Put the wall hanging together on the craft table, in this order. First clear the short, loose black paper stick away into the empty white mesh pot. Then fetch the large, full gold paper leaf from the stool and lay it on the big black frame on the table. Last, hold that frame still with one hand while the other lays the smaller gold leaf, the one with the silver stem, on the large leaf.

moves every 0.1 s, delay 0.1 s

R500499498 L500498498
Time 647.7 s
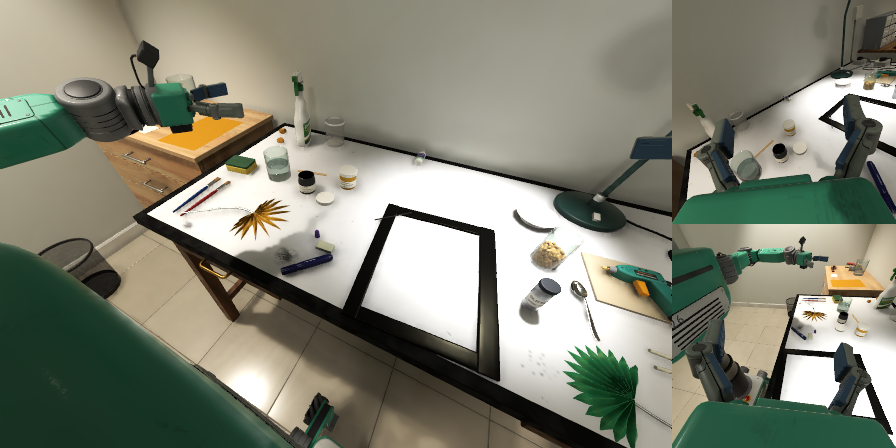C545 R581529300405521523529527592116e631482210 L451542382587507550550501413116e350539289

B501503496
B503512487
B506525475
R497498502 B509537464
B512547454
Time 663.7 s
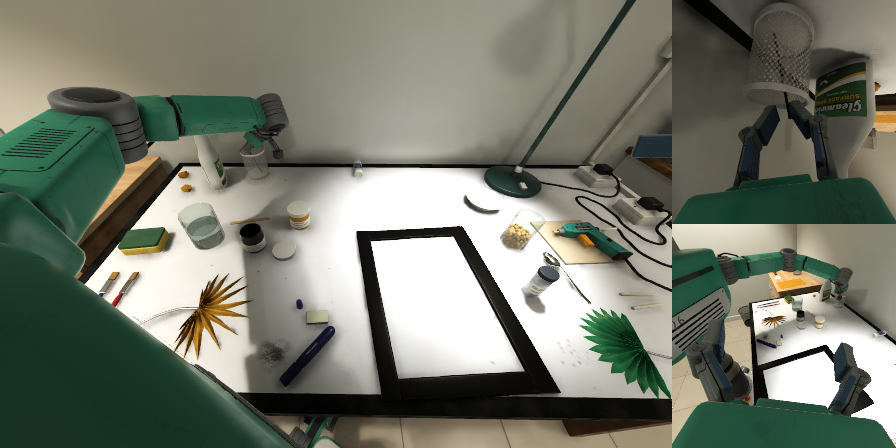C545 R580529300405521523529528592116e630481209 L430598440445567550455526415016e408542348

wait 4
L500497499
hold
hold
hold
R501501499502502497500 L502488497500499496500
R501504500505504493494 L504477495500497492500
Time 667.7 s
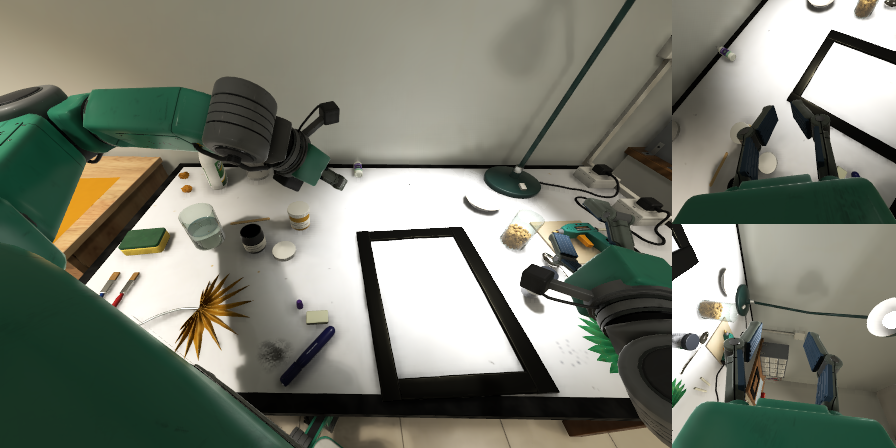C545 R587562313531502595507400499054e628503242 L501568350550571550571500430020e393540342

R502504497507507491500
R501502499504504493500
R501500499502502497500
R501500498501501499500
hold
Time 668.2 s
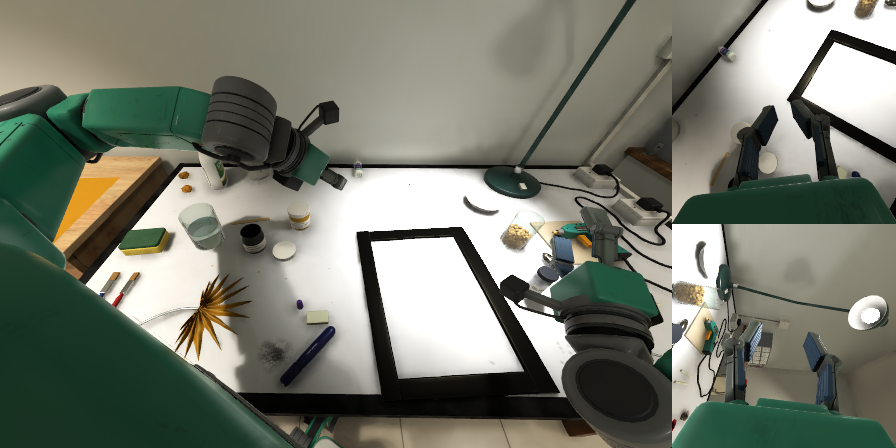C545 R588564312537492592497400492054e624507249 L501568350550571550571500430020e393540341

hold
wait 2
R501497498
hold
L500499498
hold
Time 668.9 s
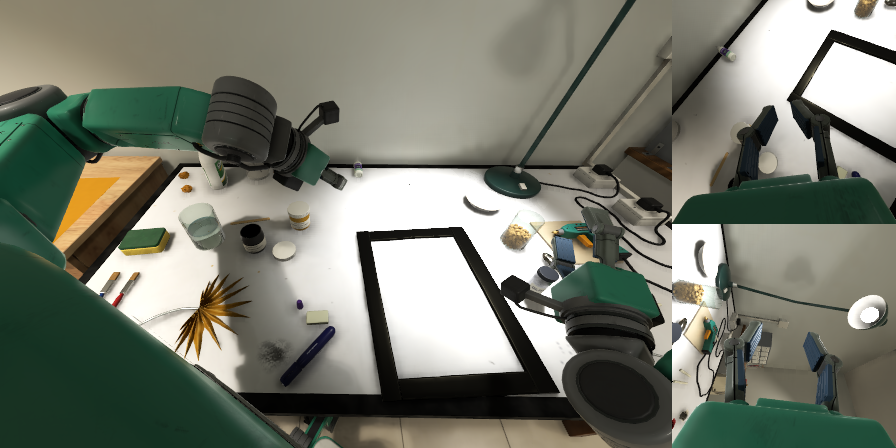C545 R588564312537491592496400492054e624507249 L501568350550571550571500430020e393540342

hold
hold
B501499498
R500498498 B503496492
B507491484
R503499498 L503498499 B512485474
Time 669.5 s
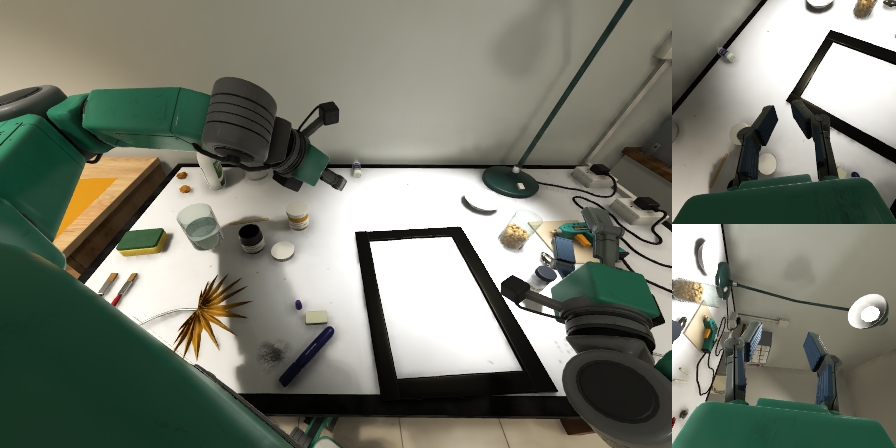C545 R588564312537491592496400492054e625507248 L501569350550571550571500430020e393540341

B516480465
B519475457
B522471449
B525467441
B527464436
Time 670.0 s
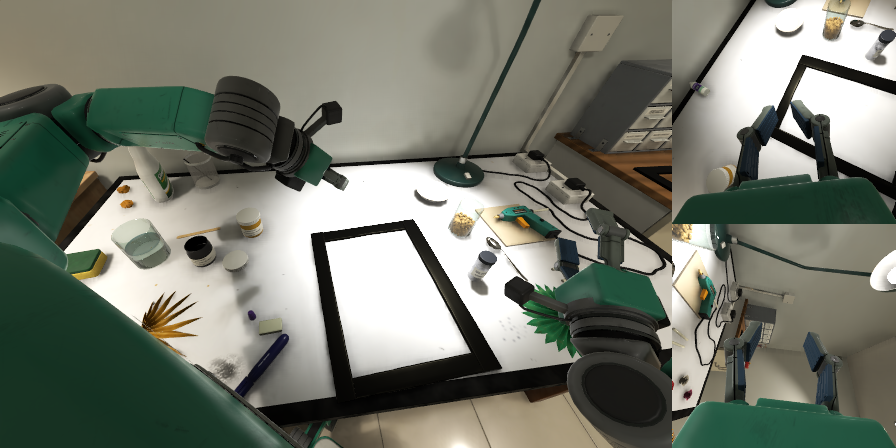C545 R589564311538491592496400492054e627507247 L502568350550571550571500430020e395540342

B529461430
B530458426
B532456422
B533455421
B533454420
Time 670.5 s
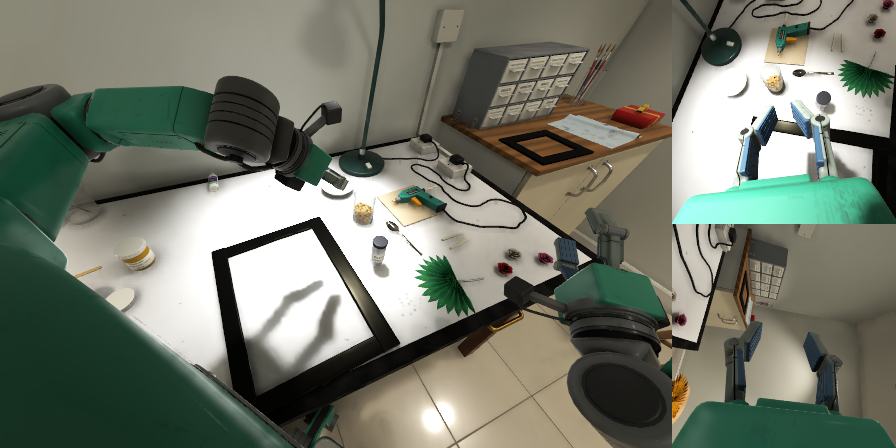C545 R589564311537491592496400492054e626507247 L502569350550571550571500430020e395540341

B532454420
B532455421
B532457423
B530459426
B528461431
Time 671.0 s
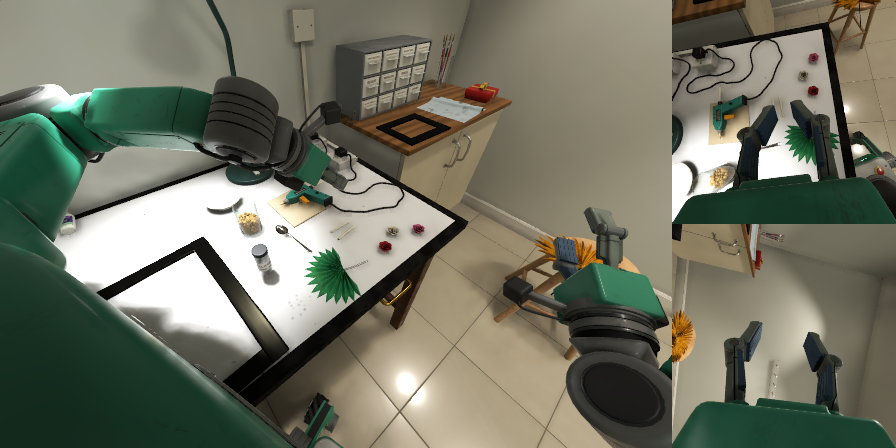C545 R589564312537491592497400492054e625507248 L501568350549571550571500430020e393540342

B526464436
B524468443
B521472450
B518477459
B514482467
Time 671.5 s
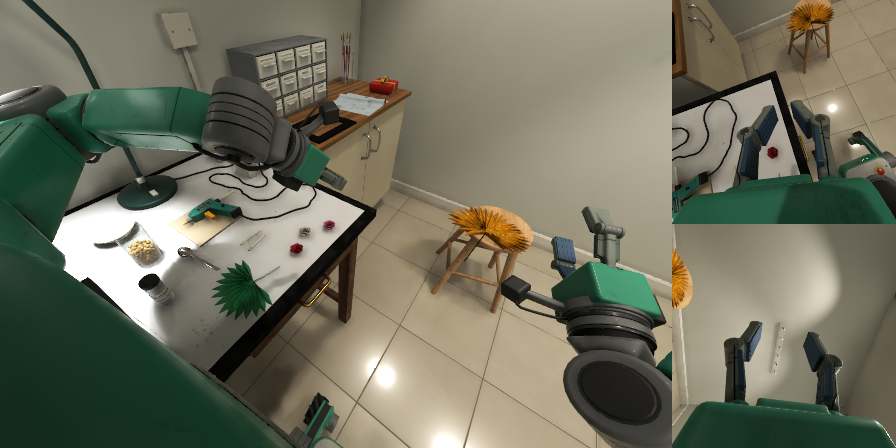C545 R588564312537491592497400492054e623507249 L501569351549571550571501430020e391540341

B510487475
B506492484
B503497494
B504500498
B510501495
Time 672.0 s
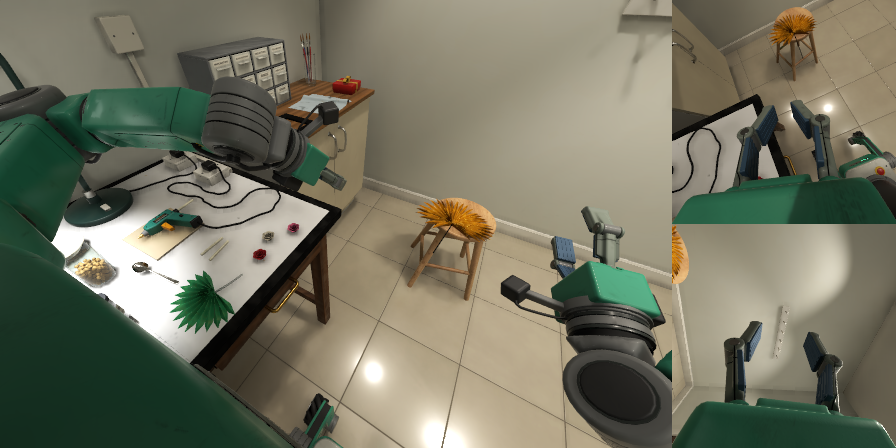C545 R588564312537491592497400492054e623507249 L500568351549571550571501430020e391540342

B518501490
B526502486
B533502482
B540502478
B546502475
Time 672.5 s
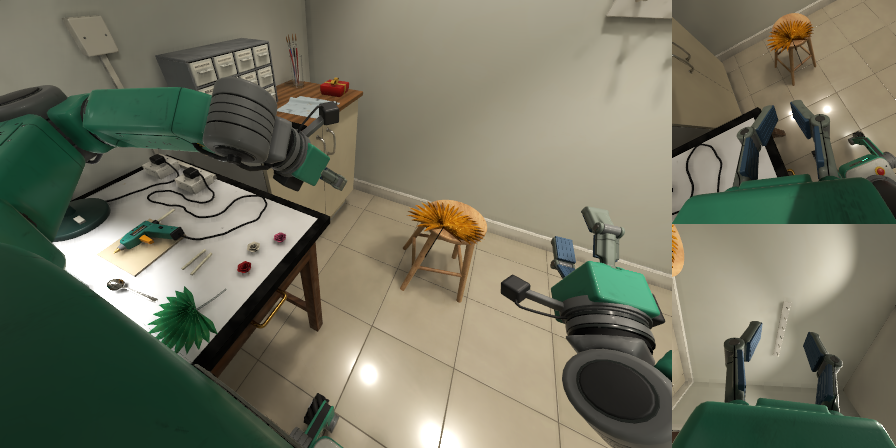C545 R588564312537491592496400492054e625507249 L501569351550571550571500430020e393540342

B551503472
B556503468
B560503466
B564504464
B567504463
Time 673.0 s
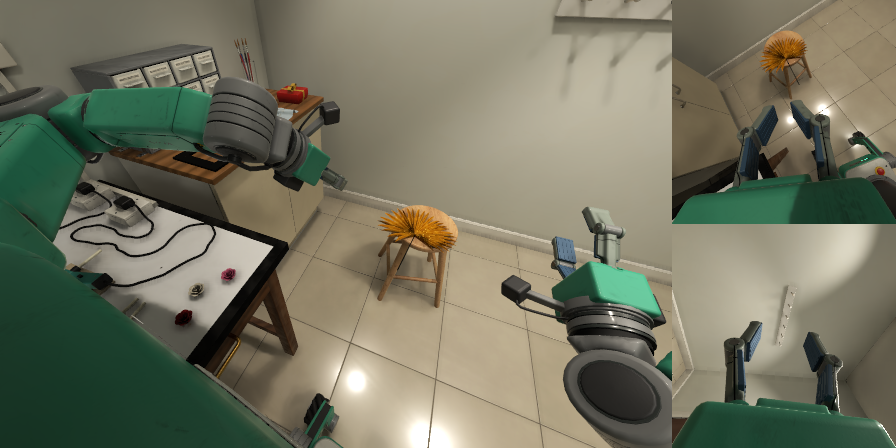C545 R588564312537491592496400492054e625507248 L501569351550571550571500430020e393540342

B569503462
B570503461
B571503460
B570503460
B569503461
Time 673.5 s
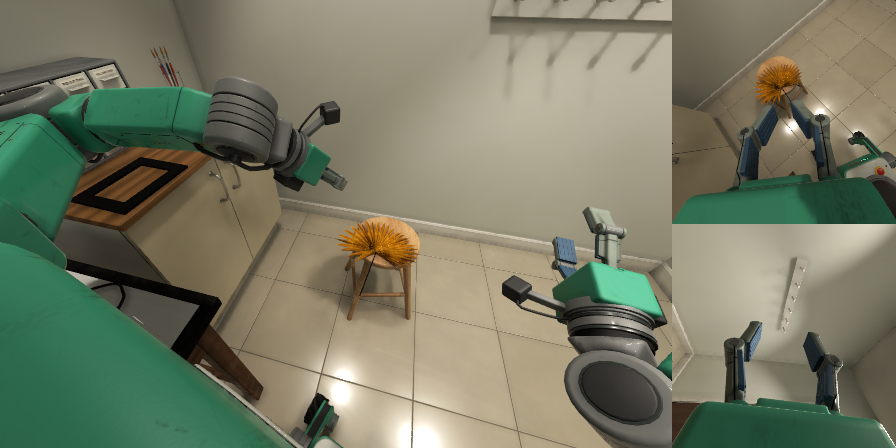C545 R589564312537491592496400492054e625507248 L501569350550571550571500430020e393540341

B568503462
B565503464
B561503465
B557503468
B552503470
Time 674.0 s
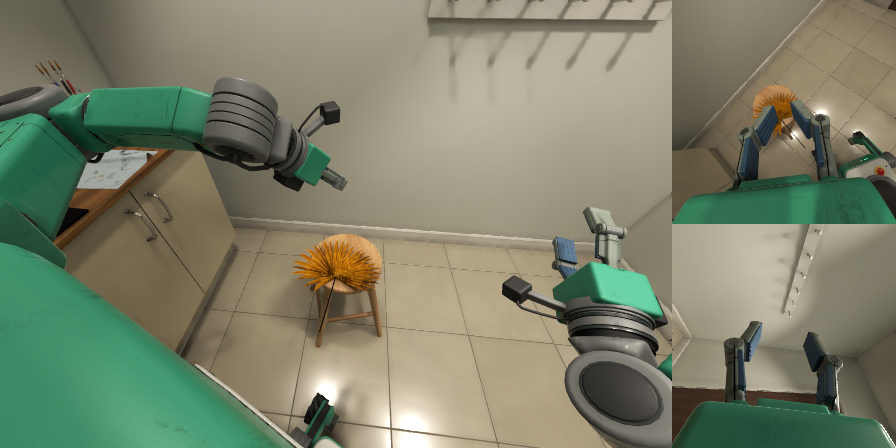C545 R588564312537492592496400492054e625507248 L501569350549571550571500430020e393540341

B546503474
B540502477
B534502481
B528502484
B520501489
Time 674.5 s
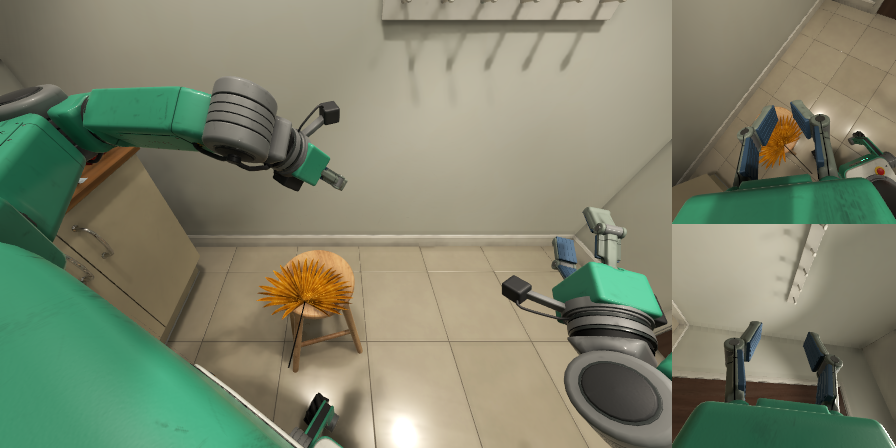C545 R588564312537491592496400492054e625507248 L501569350549571550571500430020e393540341

B513501493
hold
hold
hold
hold
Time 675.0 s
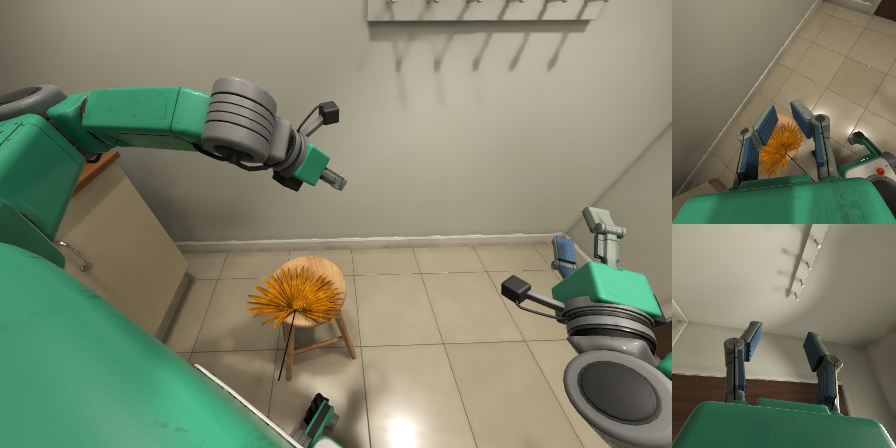C545 R588564312537491592496400492054e624507248 L501569350549571550571500430020e392540341

hold
hold
hold
L501507510504502502503
L500517522507504504505
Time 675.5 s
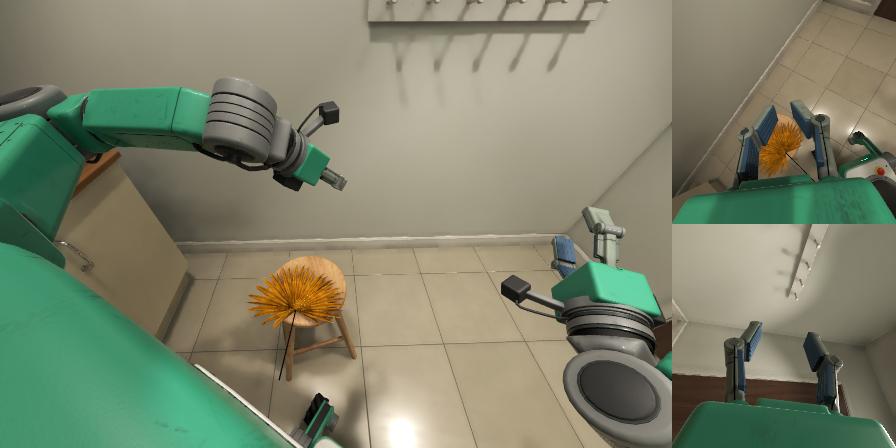C545 R588564312537491592496400492054e624507249 L501569351550571550571500430020e393540341

L492531524511506505500
L485540520513507506504
L481539512512507505500
L481534505510505504500
L482531502508504504500
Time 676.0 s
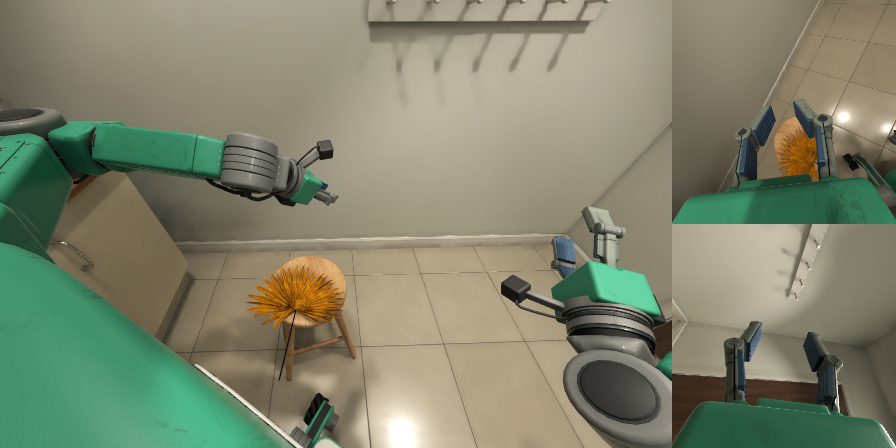C545 R588564312537491592496400492054e625507248 L495588362549564559561522424026e383547335

L483530501507504504500
L481529498508504504500
L479529494508504504504
L478528492507504503500
L477528492507504503505
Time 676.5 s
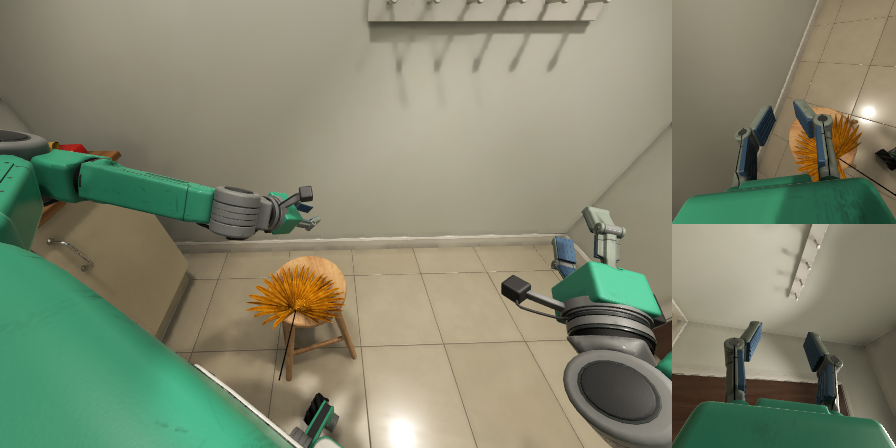C545 R588564312537491592496400492054e625507248 L485603362549560563554536424026e377550329

L477525489508504504500
L477522485508504504500
L477520484508504504500
L476520483508505504504
L470521477511506505500
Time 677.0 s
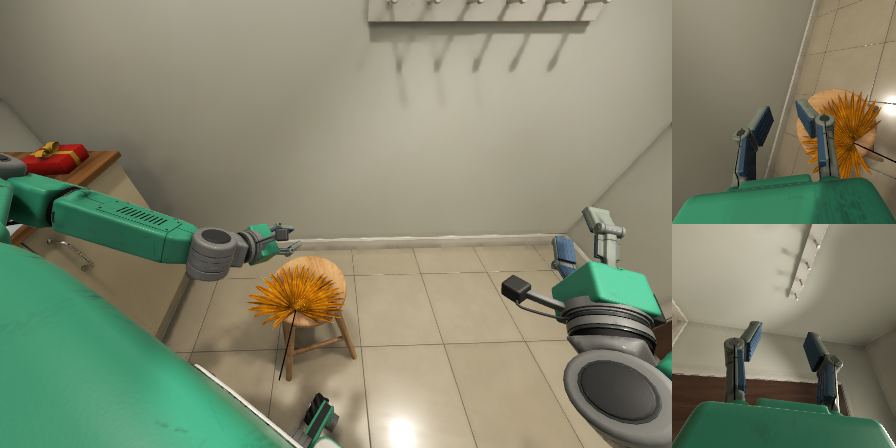C545 R588564312537491592496400492054e625507249 L471619355551553568544552427034e368551320

L465519469514507507503
L465513464515508508500
L467510465515509507503
L468520474516509507500
L469532484516509507500
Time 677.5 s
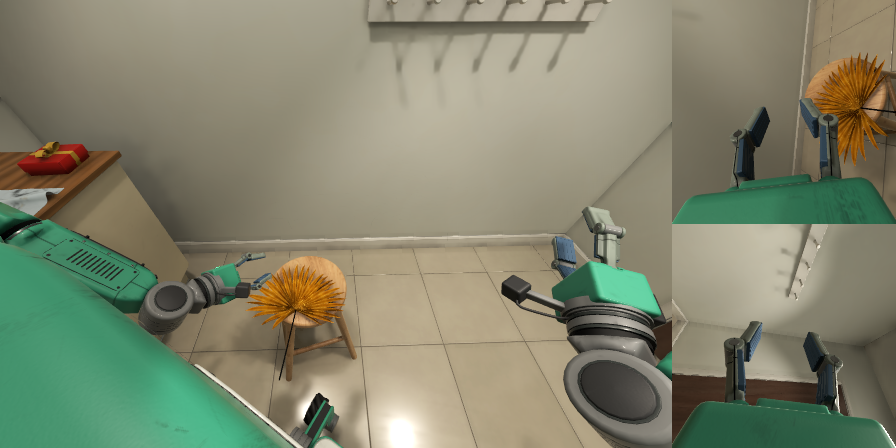C545 R588564312537491592496400492054e625507249 L454628339554543572528572436041e362549313

L469538490515509507500e505519502
L468539490515508508505
L467539489515508508500
L468538490515508507503
L469539491515508508500
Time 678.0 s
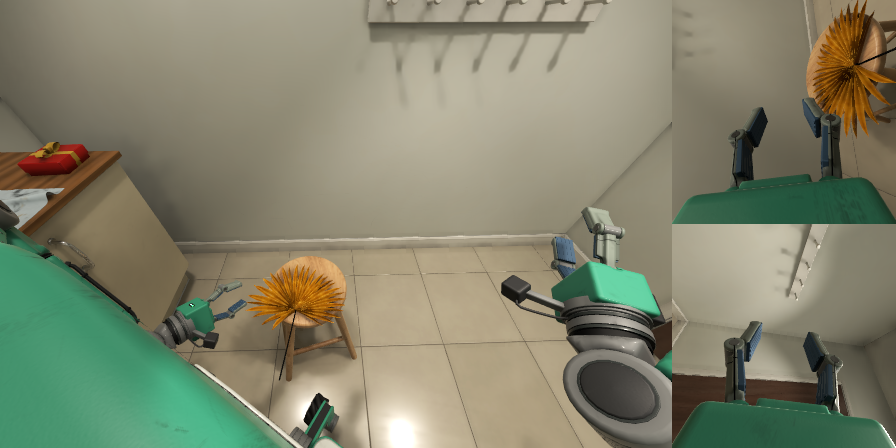C545 R588564312537491592496400492054e625507249 L435651332562528573505591460049e367563314

L472540492515508508503
L477542495515508508500
L482544497514507507500
L489547501509504505500e524546491
L495549504e525546486
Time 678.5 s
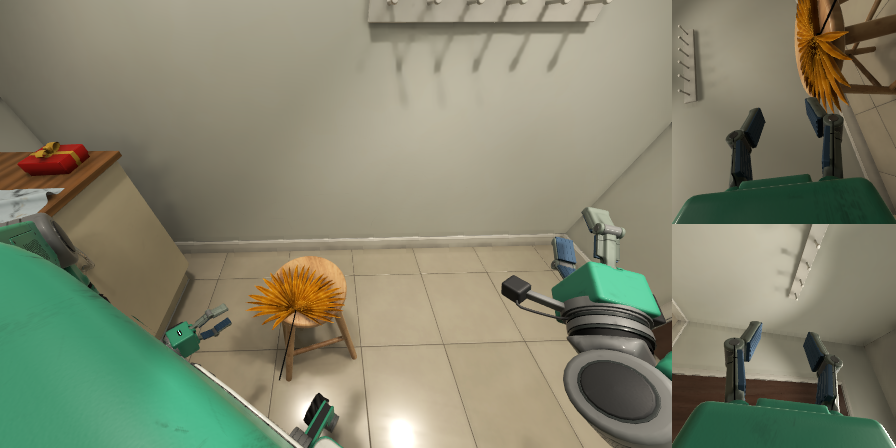C545 R589564312537491592496400492054e625507249 L422672329570518569490598485052e376581314

L500549507e528545483
L505546508500499501500e530542482
L507535508
L505522506
L502511503
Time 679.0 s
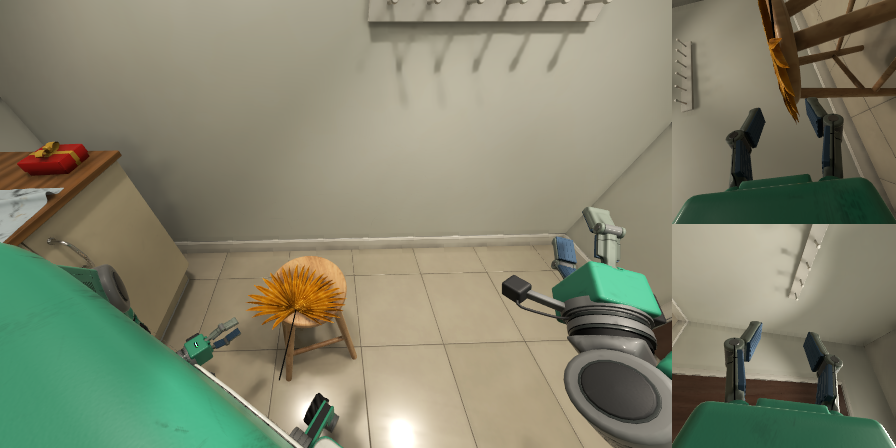C545 R589564312537491592496400492054e625507248 L423697332571516568488599489052e391604305

L501503500
hold
hold
hold
hold
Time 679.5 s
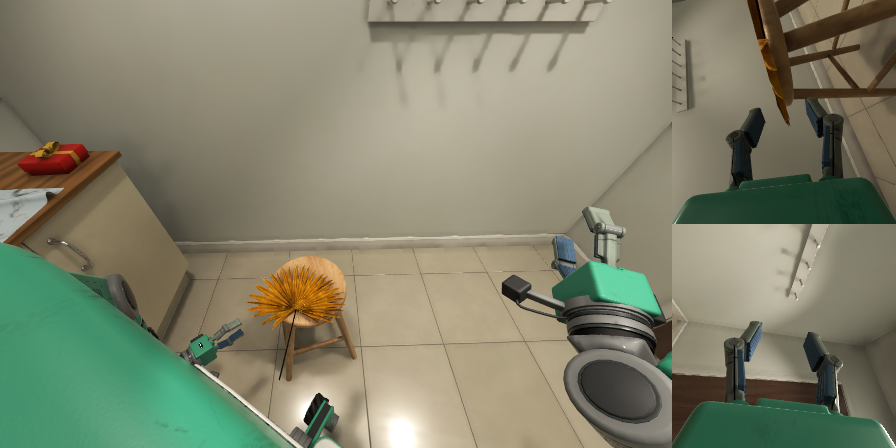C545 R588564312537491592496400492054e625507249 L423700333570517569488599488052e393607304

L500498500
L500499501
hold
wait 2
L506497507
L512497516
